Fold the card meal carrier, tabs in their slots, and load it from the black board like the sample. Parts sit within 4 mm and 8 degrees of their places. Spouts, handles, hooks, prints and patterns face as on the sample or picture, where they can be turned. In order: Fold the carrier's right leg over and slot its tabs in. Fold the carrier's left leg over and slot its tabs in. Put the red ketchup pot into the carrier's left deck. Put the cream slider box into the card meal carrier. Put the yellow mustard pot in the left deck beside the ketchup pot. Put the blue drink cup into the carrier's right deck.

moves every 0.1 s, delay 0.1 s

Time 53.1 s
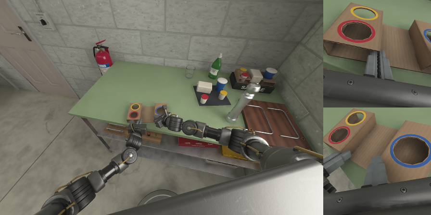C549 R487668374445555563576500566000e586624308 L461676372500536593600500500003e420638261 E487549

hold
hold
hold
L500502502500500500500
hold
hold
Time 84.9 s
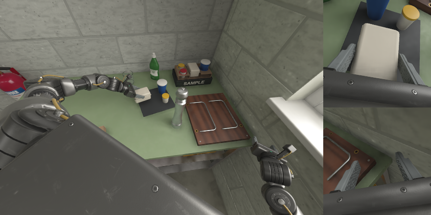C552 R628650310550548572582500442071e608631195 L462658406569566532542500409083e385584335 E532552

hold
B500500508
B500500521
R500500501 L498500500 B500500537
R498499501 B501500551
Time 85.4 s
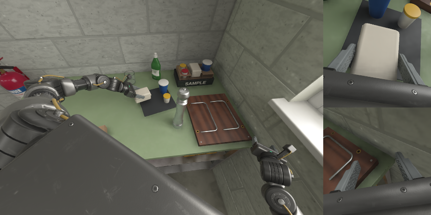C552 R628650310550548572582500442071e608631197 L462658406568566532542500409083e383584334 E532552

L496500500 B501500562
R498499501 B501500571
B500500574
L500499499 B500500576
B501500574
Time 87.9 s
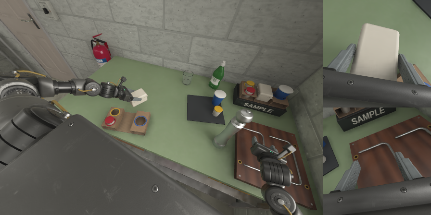C552 R629650310550548572582500442071e608631195 L455650389556566551567501426083e371567326 E532552

L477498448500467499500
L479503452500470499500
L481506458500474500500
L483508465500478500500
L487509473500483500500e503563466
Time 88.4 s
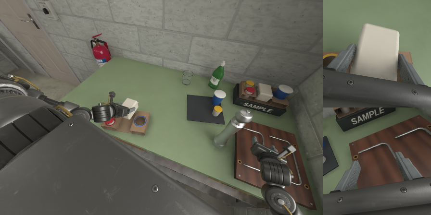C552 R628650310550548572582500442071e608631195 L444650364523565572595500469083e369578318 E532552

L491508483500489501500e504551469
L496504493e503528482
hold
hold
hold
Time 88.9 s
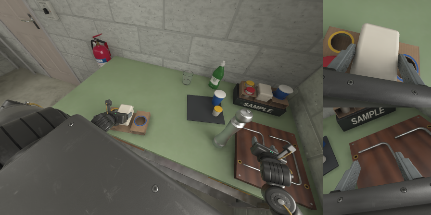C552 R628650310550548572582500442071e608631195 L441652358513566574598500482083e370591310 E532552

L500500500
hold
L500503500
L500507501
L500512501
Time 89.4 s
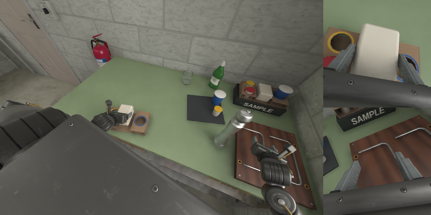C552 R628650310550548572582500442071e608631195 L441653358513566574598500482083e370592310 E532552

L500517500
L500519500
L500519500
L500517499
L500514499
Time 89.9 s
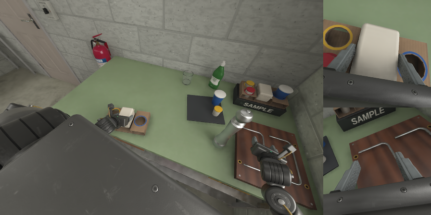C552 R628650310550548572582500442071e608631195 L441662359513565574598500482083e371596309 E532552

L500509499
L500505499
hold
hold
hold
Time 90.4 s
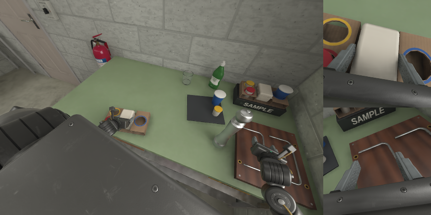C552 R628650310550548572582500442071e608631195 L441666358513565574598500482083e372597308 E532552

L500501500500500500510
hold
hold
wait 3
L500498500
L500495499
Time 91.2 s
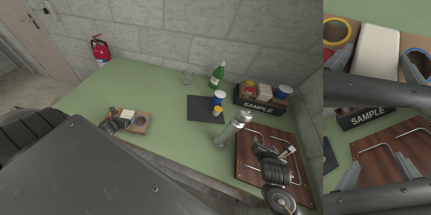C552 R628650310550548572582500442071e608631195 L441666358513565574598500482093e372597308 E532552

L499492497
L499486495
L501482496
L506481500
L515483507500501500500
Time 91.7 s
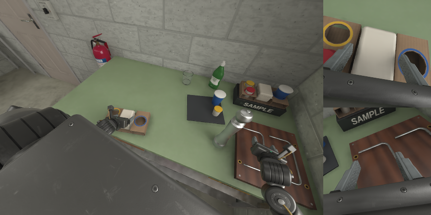C552 R628650310550548572582500442071e608631195 L441660357514566574598500482093e371596308 E532552

L530485515500503500500
L544486520500505500500
L557487522500507500500
L565488521500509500500e536524525
L568490518500509500500e537516532
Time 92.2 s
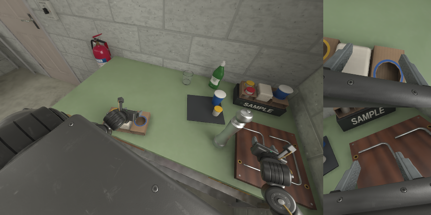C552 R628650310550548572582500442071e608631195 L462652365519565573597500474093e383607315 E532552

L567491515500509499500e536510532
L563494511500509499500e534513521
L558495508500508500500e537528503
L556497506499508500500e545539492
L563497506499509500500e557541492
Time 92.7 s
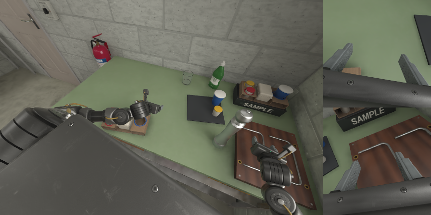C552 R628650310550548572582500442071e608631195 L494648373530565570592501460093e404619322 E532552

L568497507500510500500e564531500
L572498507500510500500
L573498506500510499500
L573498504500510499500
L572499502500510500500
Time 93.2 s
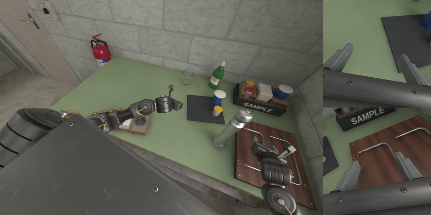C552 R628650310550548572582500442071e608631195 L529647376541565564584500446093e436627326 E532552

L572500501500510500500e560496508
L570502498499510500500
L571503496499510499500
L570504493500509499500
L569506488500509500500
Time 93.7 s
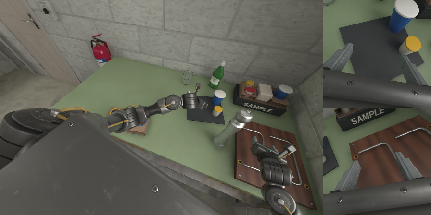C552 R628650310550548572582500442071e608631195 L567647376551566555573500432093e467622330 E532552

L559508484500509500500e548486494
L544508484500507500500e535491491
L525507488
L510503494501502499500
hold
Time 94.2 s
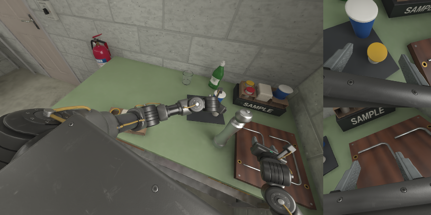C552 R628650310550548572582500442071e608631195 L590651370557566549566500424093e483617328 E532552

L498501501500500500500
hold
hold
L500501500500500500472
L500503501
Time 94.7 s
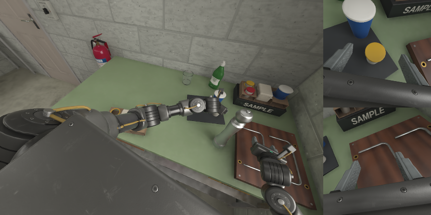C552 R628650310550548572582500442071e608631195 L590651369557565549565500424093e483617328 E532552

L501506502
L503508502
L505512503
L507516505
L507517506
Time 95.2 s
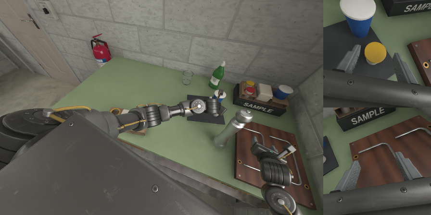C552 R628650310550548572582500442071e608631195 L592655371557566549565500424065e485616327 E532552

L506515506
L505514506
L505514505
L505512503
L504508502
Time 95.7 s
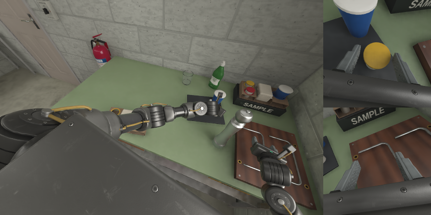C552 R628650310550548572582500442071e608631195 L595663374557566549565500424065e491614325 E532552

hold
hold
hold
L499500500
hold
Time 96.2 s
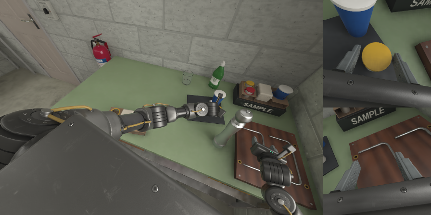C552 R628650310550548572582500442071e608631195 L596665374557565549565500424065e491614325 E532552

L499501500
hold
hold
hold
L500499500500500500497
hold
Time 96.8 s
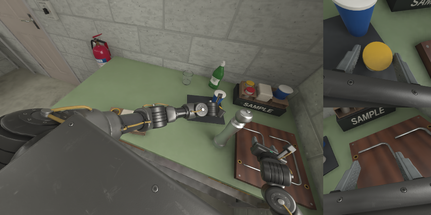C552 R628650310550548572582500442071e608631195 L596665374557565549565500424065e491614325 E532552

hold
L500500500500500500497
hold
L500500500500500500497
hold
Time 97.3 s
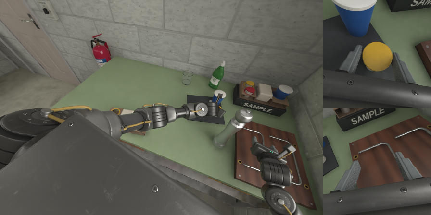C552 R628650310550548572582500442071e608631195 L596665374557566549565500424056e491614325 E532552

L500500500500500500497
hold
L500500500500500500497
hold
L500500500500500500497
hold
L500500500500500500497
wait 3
Le498493509
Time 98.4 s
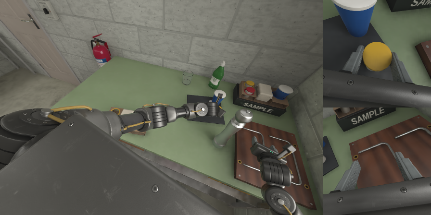C552 R628650310550548572582500442071e608631195 L596665374557566549565500424052e491614325 E532552

Le498486516
Le499483517
Le501483514
Le502482513
L499499499e503482513
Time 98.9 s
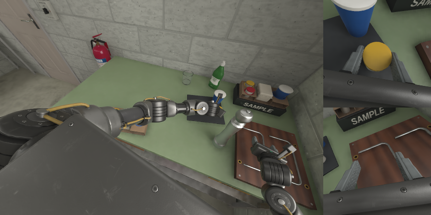C552 R628650310550548572582500442071e608631195 L596665374557565549565500424052e492606333 E532552

L499495500e501486511
L499490501
L497482506
L492473512
L479466519500499500500
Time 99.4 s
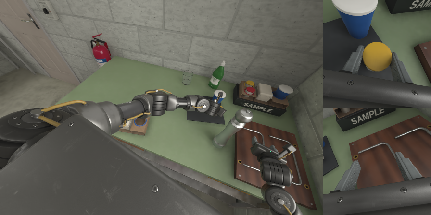C552 R628650310550548572582500442071e608631195 L595660376557565549565500424052e489600339 E532552

L466463521500497500500
L455462520500496500500
L447461517500495500500
L443464512500495500500
L442465509500495500500
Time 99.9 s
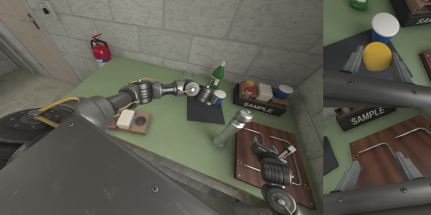C552 R628650310550548572582500442071e608631195 L574641385554565553570500428052e467597350 E532552

L440467507500495500500
L437469506499495500500
L435473504499494500500
L434474503500494500500e456485508
L434477502500495501500e454477509
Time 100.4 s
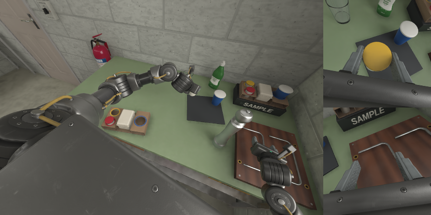C552 R628650310550548572582500442071e608631195 L542625388549565557576499435052e443593355 E532552

L435479501500495501500e450463510
L433481500500494501500e444452509
L432485498499494500500e441456501
L431489497499495500500e439471489
L430492496499495501500e436479482
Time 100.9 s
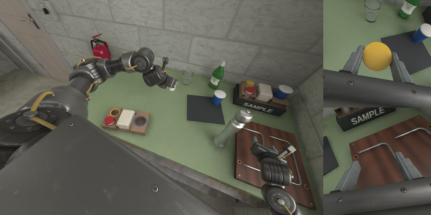C552 R628650310550548572582500442071e608631195 L508615388544565562582500442052e414574356 E532552

L429495495499495501500
L429499494499494500500
L431505493500495500500
L432509492500495500500
L434515491500495500500
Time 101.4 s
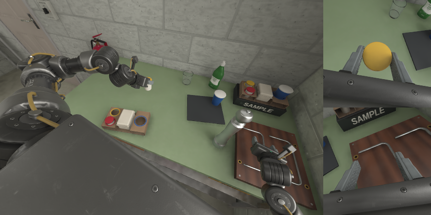C552 R628650310550548572582500442071e608631195 L472614385538566566587500450052e379563336 E532552

L437519490500495500500
L439526489500495500500
L443532489500495500500
L447538489500495500500
L450543489501495499500
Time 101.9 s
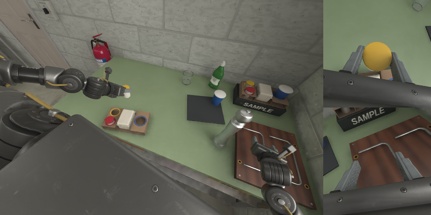C552 R628650310550548572582500442071e608631195 L441628380531566568591500458052e365545319 E532552

L456547489501495499500
L462549488501495500500
L472541490500496500500
L481530493500497500500
L491516496
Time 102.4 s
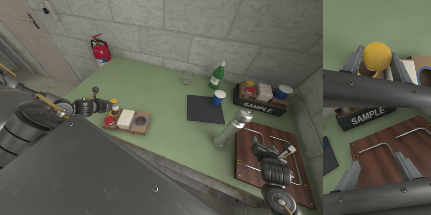C552 R629650310550548572582500442071e608631195 L421650374526566570594500465052e366553320 E532552

hold
hold
hold
hold
hold
L501499501
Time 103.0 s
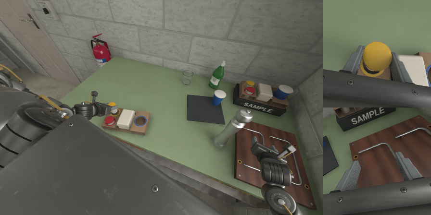C552 R628650310550548572582500442071e608631195 L419653373525566571594500466052e366555321 E532552

hold
hold
hold
L500505499
L500511498
L500518498
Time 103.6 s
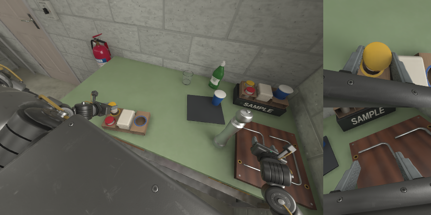C552 R628650310550548572582500442071e608631195 L420654373525566571594500466052e366556321 E532552

L501521499
L500522500
L500519500
L500514499
L500509499
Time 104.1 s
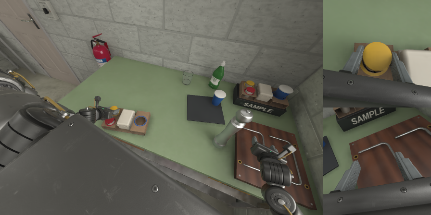C552 R628650310550548572582500442071e608631195 L420664373526566571594500466052e368564323 E532552

hold
hold
hold
L500500500500500500526
hold
hold
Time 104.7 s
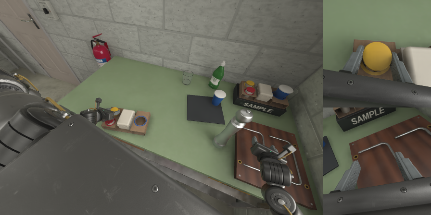C552 R628650310550548572582500442071e608631195 L420666373525566571594500466052e369566323 E532552

hold
hold
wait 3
L500498500
L500494498
L500488497
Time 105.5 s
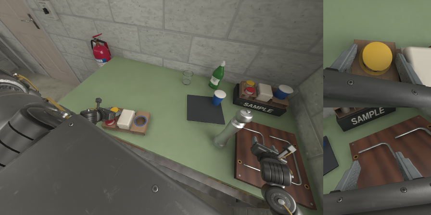C552 R628650310550548572582500442071e608631195 L420666373525566571594500466078e369565323 E532552

L502480496
L507474496
L521473502500501500500
L537476509501502499500
L552482514501503499500
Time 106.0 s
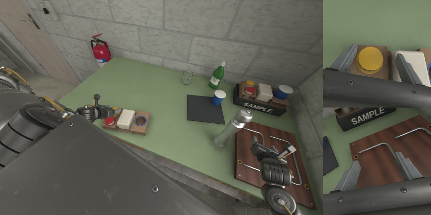C552 R628650310550548572582500442071e608631195 L425655372526566571594500465078e367559323 E532552

L561487517501504499500
L566491519501505500500
L567493519501505500500
L565495518501504499500e530529526
L566495519501504499500
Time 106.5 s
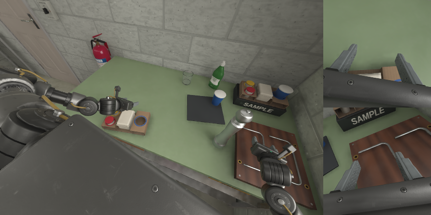C552 R628650310550548572582500442071e608631195 L457649381532564570591500459078e378573332 E532552

L566496519501505499500
L567497519501505499500
L568498519501505499500
L568497518501505499500
L569497518501505499500
